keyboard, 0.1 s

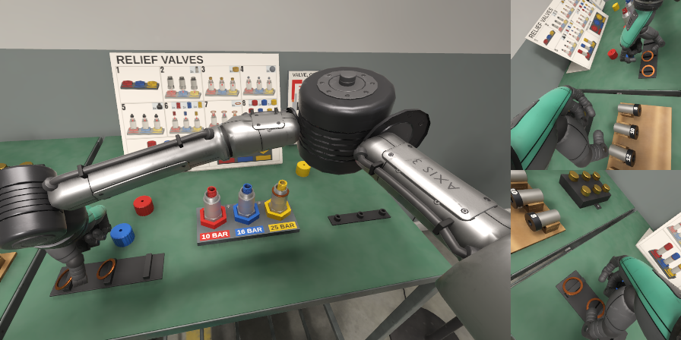R -266 392 220, 4 99 -12, -50 12 86, 29, tips 16 17 107, 16 77 108, 7 44 74, -10 40 66, -21 39 60. L -503 281 200, 0 100 0, -62 0 -79, 13, tips 17 -27 107, 17 -67 108, 6 -43 74, -10 -41 66, -22 -40 59. Base. Head -22 31. Camera 433, 4 63 78, 100 -6 0

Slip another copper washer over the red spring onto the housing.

R> a9 f4 s5 e1 l1
